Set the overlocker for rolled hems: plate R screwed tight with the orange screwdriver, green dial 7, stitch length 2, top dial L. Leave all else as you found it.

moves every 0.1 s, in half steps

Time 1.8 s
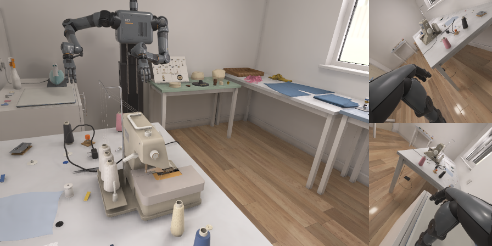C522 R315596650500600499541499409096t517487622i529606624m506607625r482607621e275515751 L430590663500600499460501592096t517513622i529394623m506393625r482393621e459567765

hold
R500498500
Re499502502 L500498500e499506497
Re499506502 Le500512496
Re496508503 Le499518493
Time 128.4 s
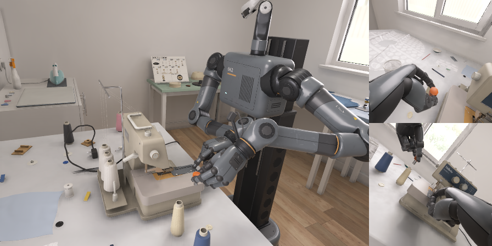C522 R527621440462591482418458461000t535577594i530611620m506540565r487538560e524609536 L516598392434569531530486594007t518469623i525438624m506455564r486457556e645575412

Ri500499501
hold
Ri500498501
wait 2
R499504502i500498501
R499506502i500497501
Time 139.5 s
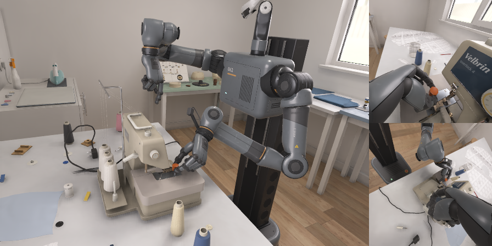C522 R467559476455583534554555436000t535577595i530610621m506540565r487538560e472531557 L500610421428568487469486594006t517469623i525437625m506455564r486457556e607612439

L500506500501502498500
L501506498501514498500
L503506495501526498500
L501506494503532499500
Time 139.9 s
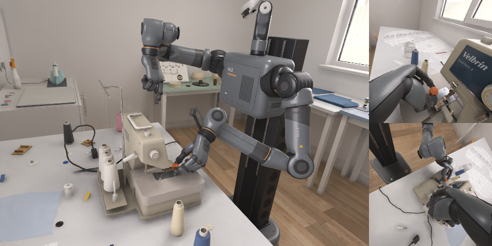C522 R467559476455583534554555436000t535577595i530610621m506540565r487538560e472531557 L501610421427569496481486597006t517469623i525437625m506455564r486457556e611611436

L501506494502534501500e546478469
L501506494500536500500
L501506494501536498500
L498506495501536498500
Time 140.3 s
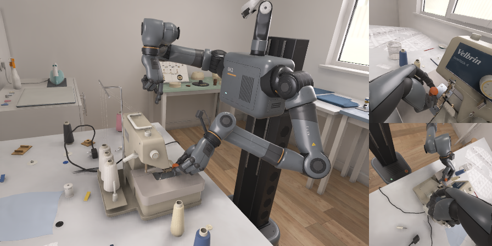C522 R467559476455583534554555436000t535577595i530610621m506540565r487538560e472531557 L501610420429568515507486599006t517469623i525437625m506455564r486457556e620606430

L498506495501534498500
L499506493501534498500e531466464
L499504493500532500500
L500500496500520500500
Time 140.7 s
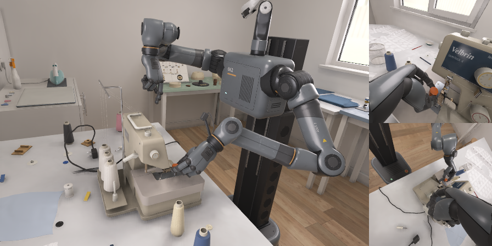C522 R467559476455583534554555436000t535577595i530610621m506540565r487538560e472531557 L500610420434569531530486594006t517469623i525437625m506455564r486457556e626600423

L501494498
L499494502501488498500
L500494504500472500500i499512496
L501498507500464500500
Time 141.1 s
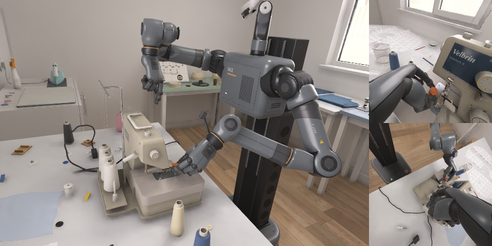C522 R467559476455583534554555436000t535577595i530610621m506540565r487538560e472531557 L501609420431569523519486597006t516469623i525437625m506455564r486457556e624602425

L501500507500464500500e465528527
L499500506500464500500
L500500504500466500500
L501500507500466500500
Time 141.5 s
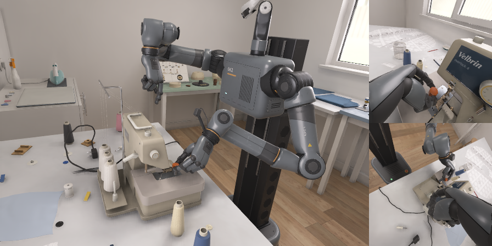C522 R467559476455583534554555436000t535577595i530610621m506540565r487538560e472531557 L501609420427568505493485599006t516469623i525437625m506455564r486457556e617608431

L501500507500464500500
L499500506500464500500e451516523
L497500505498466499500
L497500505498466499500
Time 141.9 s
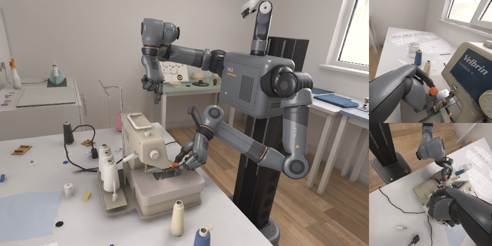C522 R467559476455583534554555436000t535577595i530610621m506540565r487538560e472531557 L501609421429568485467486593006t516469623i525437625m506455564r486457556e607612436

L499500506500464500500e449518546
L498500508500466500500e450516558
L497500507501466498500t504489497
L497502505500464500500
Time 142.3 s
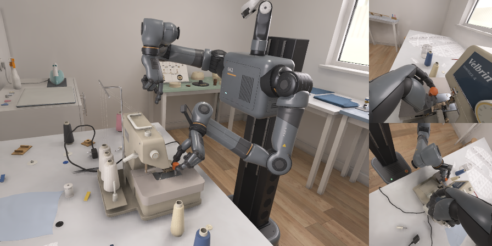C522 R467559476455583534554555436000t535577595i530610621m506540565r487538560e472531557 L500609422435569468444485582006t517469623i525437625m506455564r486457556e596615447

L498504504500466500500
L498508504500480500500
L499510502500496500500
L502508496500514500500
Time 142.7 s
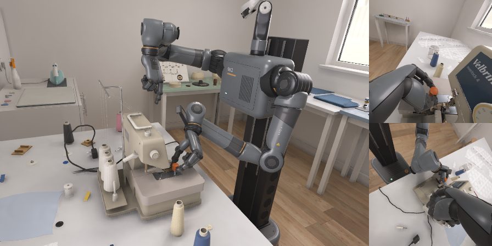C522 R467559476455583534554555436000t535577595i530610621m506540565r487538560e472531557 L500610422438568461436485575006t518469623i525437625m506455564r486457556e591615451

L503506495501528498500
L503506493501536498500e552502485
L503504495501538498500e555504497
L503504495500536500500
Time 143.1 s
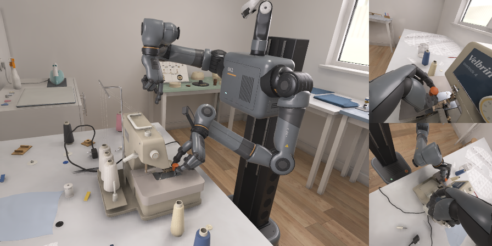C522 R467559476455583534554555436000t535577595i530610621m506540565r487538560e472531557 L500610421431569477456486589006t518469623i525437625m506455564r486457556e600615448

L501504494500536500500
L502506492500538500500
L502506492503538499500
L501504494503536499500t500488497
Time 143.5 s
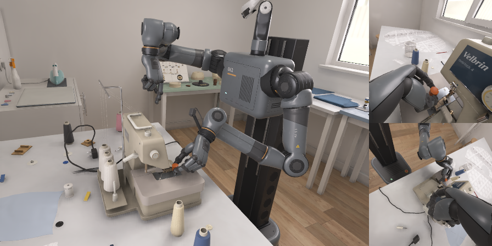C522 R467559476455583534554555436000t535577595i530610621m506540565r487538560e472531557 L500610421427569496480485597007t519469623i525437625m506455564r486457556e610614444

L501504494500536500500e547484467
L501504494500538500500
L501506494500536500500
L499506493500536500500
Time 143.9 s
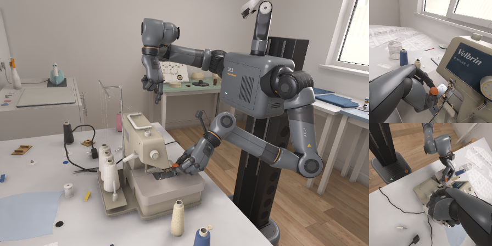C522 R467559476455583534554555436000t535577595i530610621m506540565r487538560e472531557 L500610420428568514506485599006t517469623i525438625m506455564r486457556e619610437

L498506495501536498500
L498506495501538498500e533470460
L498504495500536500500
L502500496500522500500
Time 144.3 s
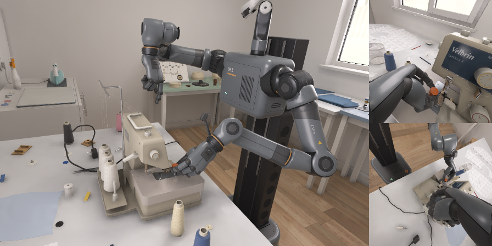C522 R467559476455583534554555436000t535577595i530610621m506540565r487538560e472531557 L500610419434568531530486594007t517469623i525438625m506455564r486457556e625605430

L501494498
L499492502
L500490500500500500500
L503494488500492500500
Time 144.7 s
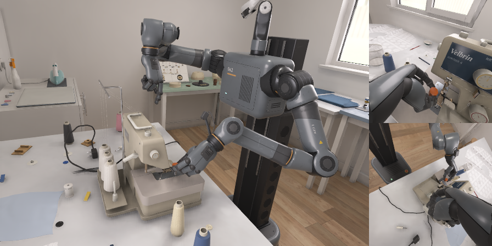C522 R466559476455583534554555436000t535577595i530610621m506540565r487538560e472531557 L500609419435569532531485594006t516469623i525438625m506455564r486457556e625604429

L505496476500482500500
L506496470500476500500
L505494471500478500500
L502496483498486499500
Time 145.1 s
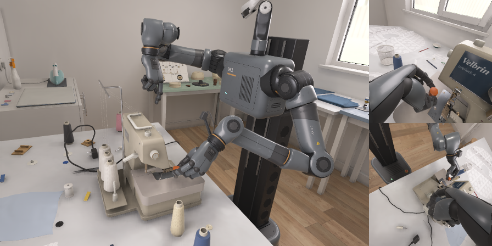C522 R467559476455583534554555436000t535577595i530610621m506540565r487538560e472531557 L501608413431569522516485598006t516469623i525438625m506455564r486457556e623606431

hold
L500500500
hold
hold
L500500504502492501500e495504502
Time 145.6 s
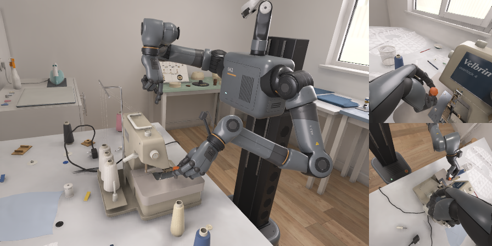C522 R467559476455583534554555436000t535577595i530610621m506540565r487538560e472531557 L501608412430569520514486598006t516469623i525438625m506455564r486457556e622606431

L500500509502480501500
L500500513500474500500
L499500515500468500500
L498502517500464500500
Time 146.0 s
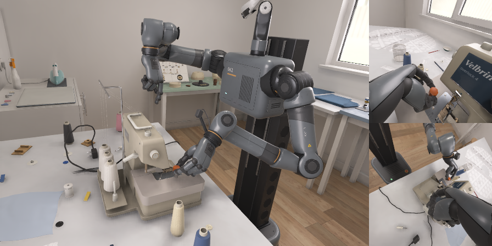C522 R467559476455583534554555436000t535577595i530610621m506540565r487538560e472531557 L501608415427568505493485599006t516469623i525438625m506455564r486457556e617610435

L498502519500462500500t504488497
L498502519498460499500e447516528
L497500521498458499500e440514527
L497502521500458500500e440512533
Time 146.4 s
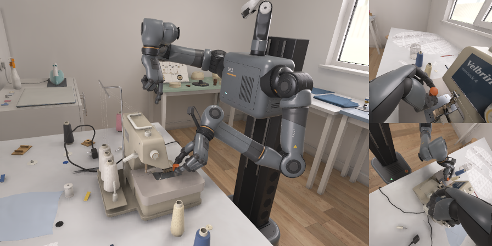C522 R467559476455583534554555436000t535577595i530610621m506540565r487538560e472531557 L501608418429568483464485592006t517469623i525438625m506455564r486457556e606614442

L496502518500460500500e441508534
L497504516501464498500e445504531
L497504516501466498500e450502529
L496502513500472500500e457500524
